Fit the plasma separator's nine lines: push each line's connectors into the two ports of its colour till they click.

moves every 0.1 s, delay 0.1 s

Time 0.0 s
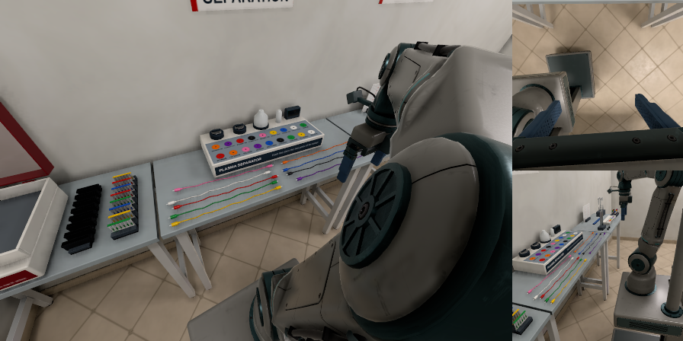C543 R564583339500600499587500549110e524522261

hold
B500500498
B500500493
B500500484
B500500475
B500500467
B500500460
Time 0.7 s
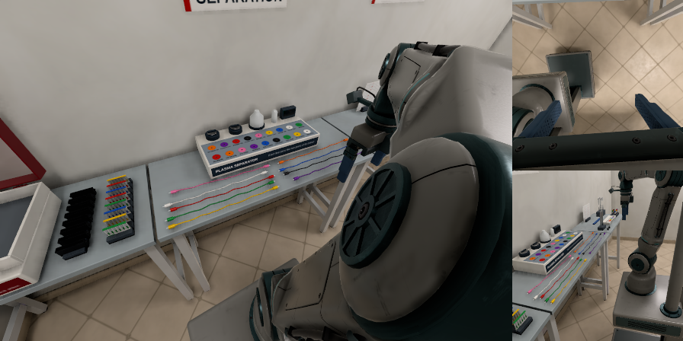C543 R564583339500600499587500549110e524522261

B500500453
R501500500 B500500447
B500500441
B500500435
B500500429
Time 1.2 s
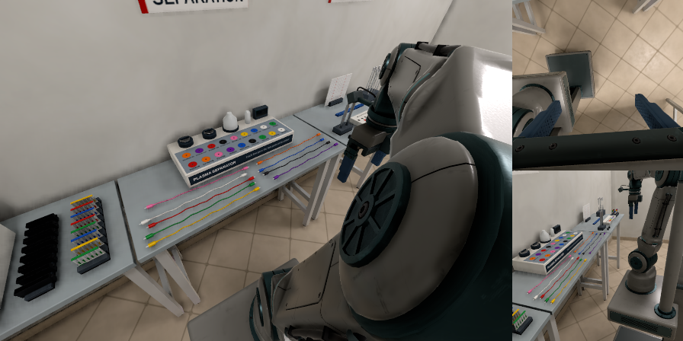C543 R564583339500600499587500549110e524522261

B500500424
B500500420
R500500499 B500500417
B500500414
B500500411
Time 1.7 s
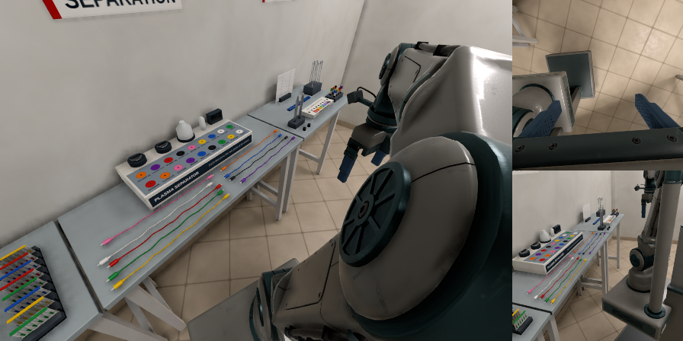C543 R564583339500600499587500549110e524522261

B500500410
B500500409
B500500410
B500500410
B500500412
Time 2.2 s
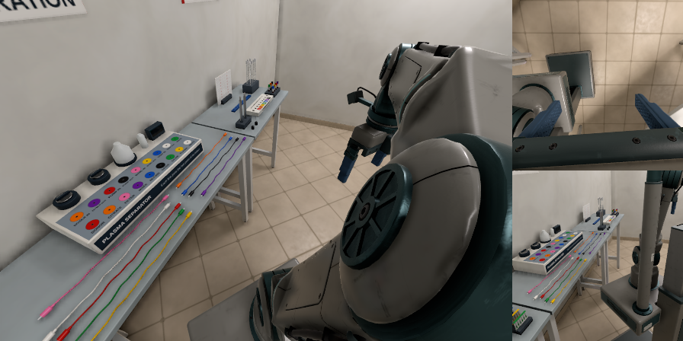C543 R564583339500600499587500549110e524522261

B500500414
B500500417
B500500421
B500500425
B500500430
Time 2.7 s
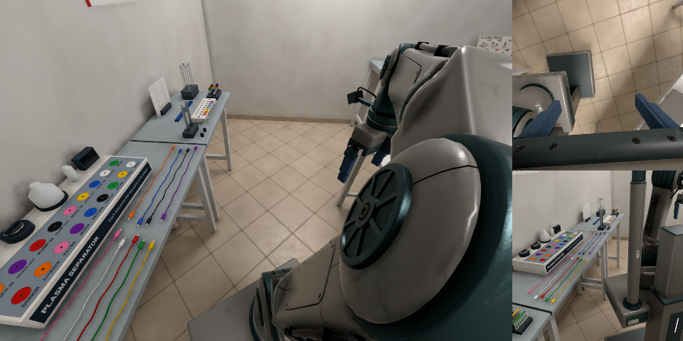C543 R564583339500600499587500549110e524522261

B500500436
B500500443
B500500449
B500500456
R500500501 B500500463
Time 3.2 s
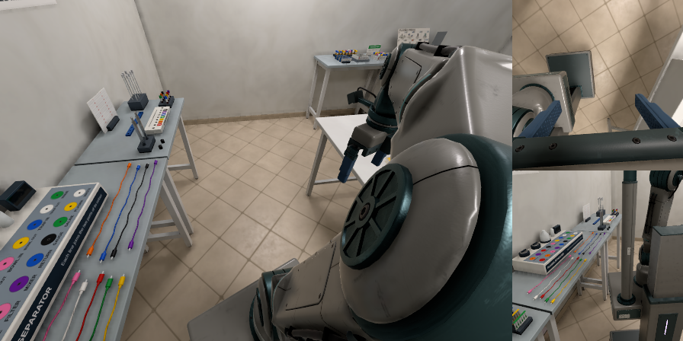C543 R564583339500600499587500549110e524522261

B500500471
B500500479
R499500500 B500500487
B501500494
B507500499
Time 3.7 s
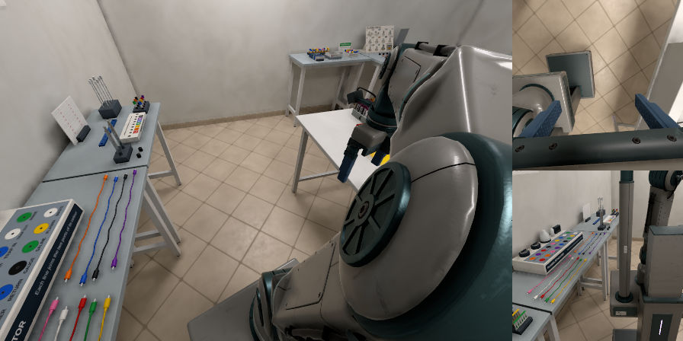C543 R564583339500600499587500549110e524522261

B518500500
B533500501
B546500500
B556500500
B562500500
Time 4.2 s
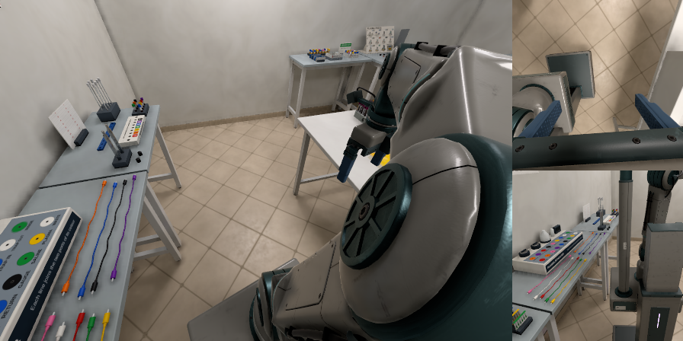C543 R564583339500600499587500549110e524522261

B566500500
B566500499
B563500499
B557500499
B549500500
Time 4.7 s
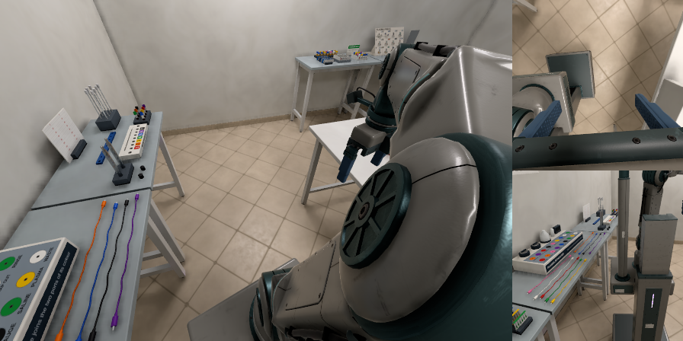C543 R564583339500600499587500549110e523522263

B538500500
B524500500
B510500500
B502500505
B499500515
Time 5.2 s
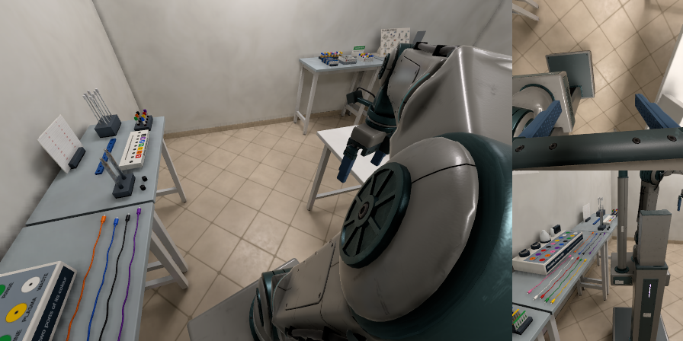C543 R564583339500600499587500549110e524522261

B499500527
R499500501 B500500539
B500500549
B500500558
B500500565
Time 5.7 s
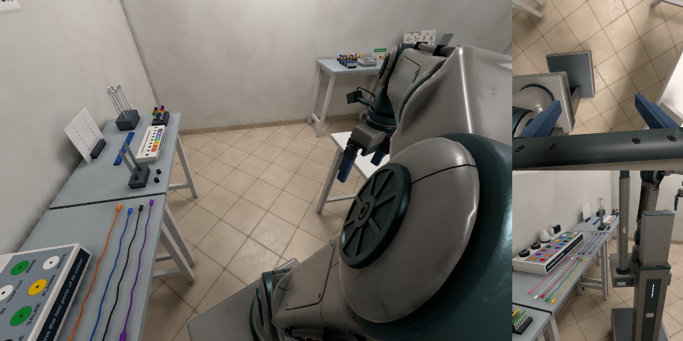C543 R563583339500600499587500549110e524522261

B501500572
B500500578
R499500501 B500500583
B500500585
B500500586
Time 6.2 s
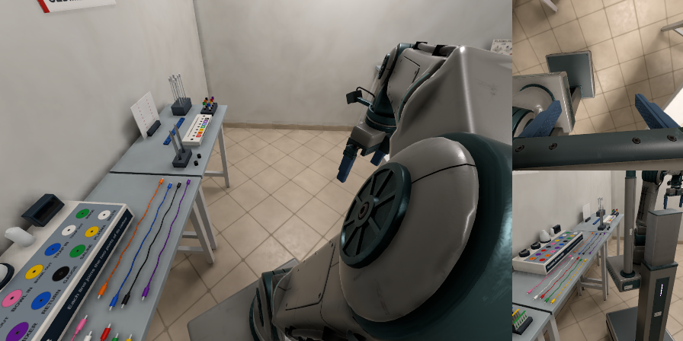C543 R563583339500600499587500549110e524522261

B500500586
B500500584
B500500581
R500500500 B500500575
B500500569
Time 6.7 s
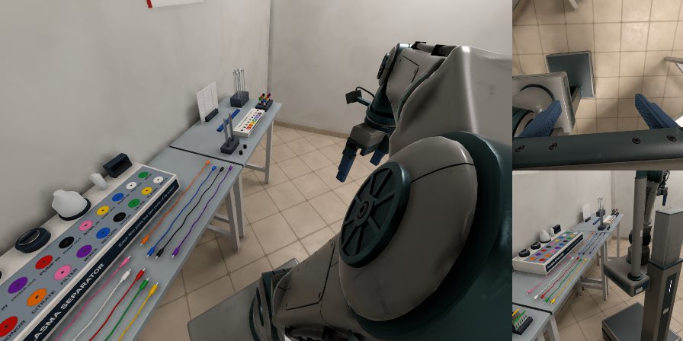C543 R563583339500600499587500549110e524522261

B500500561
B500500553
B500500543
R501500500 B500500532
B500500521
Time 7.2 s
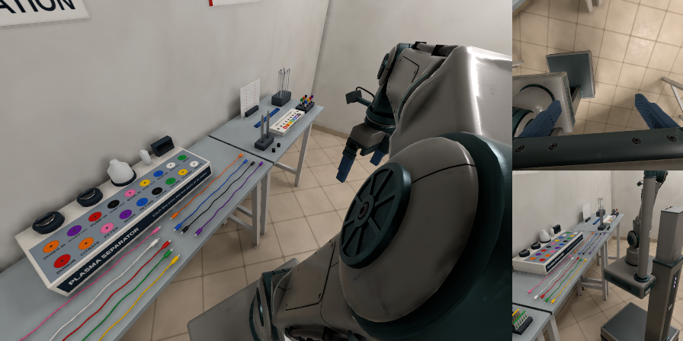C543 R563583339500600499587500549110e524522261

R501500499 B500500510
hold
hold
hold
hold
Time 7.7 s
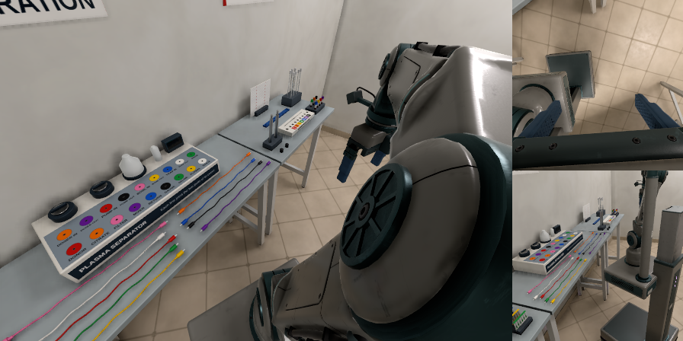C543 R564583339500600499587500549110e524522261

R500501500 B500500500
R500504500e500504500
R500509500e500510500
R500515500e500516500
R500520500e500520500
R500526500e500522500
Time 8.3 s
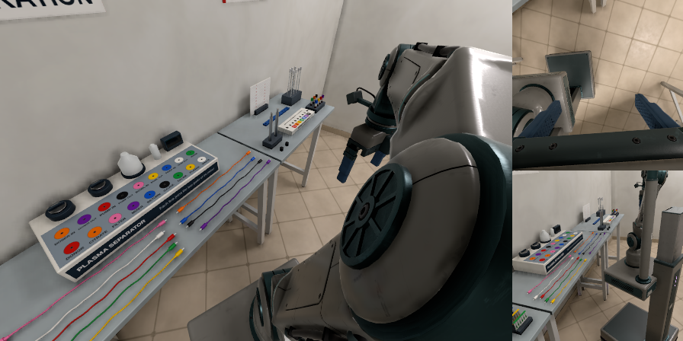C543 R564584339500600499587500549110e524523261

R500527500e500522500
R500524500e500522500
R500523500e500522500
R500521500e500522500
R500521500e500522500
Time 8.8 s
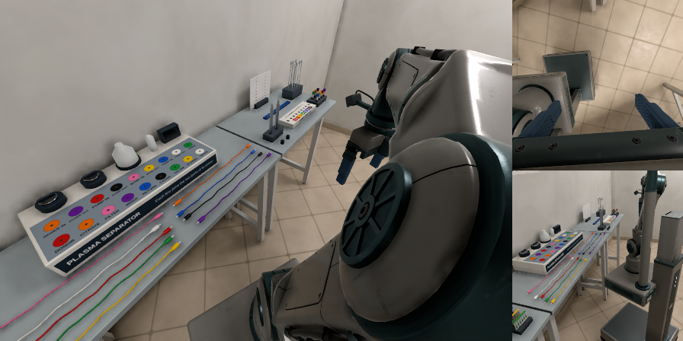C543 R564585339500600499587500549110e524523261

R500522500e500522500
R500523500e500522500
R500521500e500522500
R500521500e500522500
R500522500e500522500
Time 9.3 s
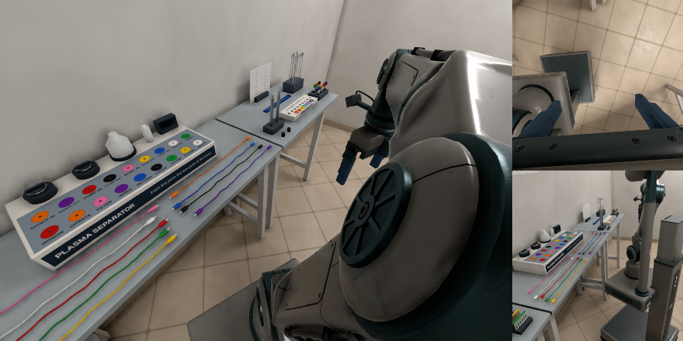C543 R564585339500600499587500549110e524523261

R500522500e500522500
R500521500e500522500
R500521500e500522500
R500522500e500522500
R500522500e500522500
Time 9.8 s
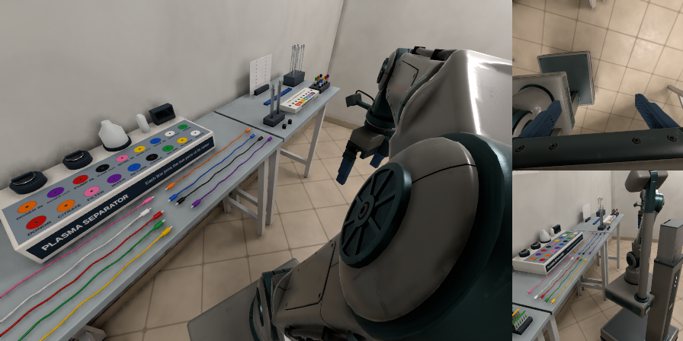C543 R564585339500600499587500549110e524523261

R500521500e500522500
R500519500e500522500
R500514500e500521500
R500508500e500513500
hold
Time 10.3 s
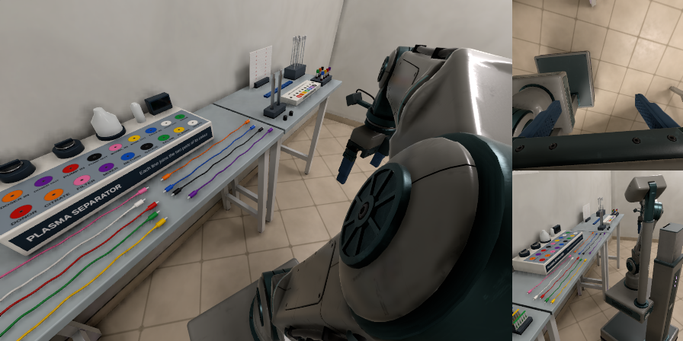C543 R564583339500600499587500549110e524522261

hold
hold
hold
R479496499500493496460
R458491498500485492460
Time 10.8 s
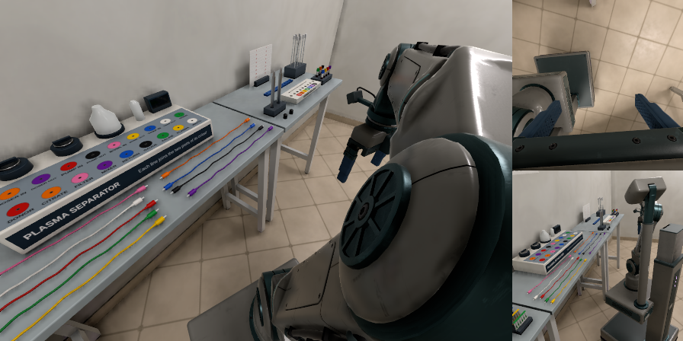C543 R558582339504600499584497554089e524523259

R446488496500481490460
R448489497500481490460e494506479
R449489497500481490460e485504485
R447489497499481490486e487503489
R448488498499481491500e492502492
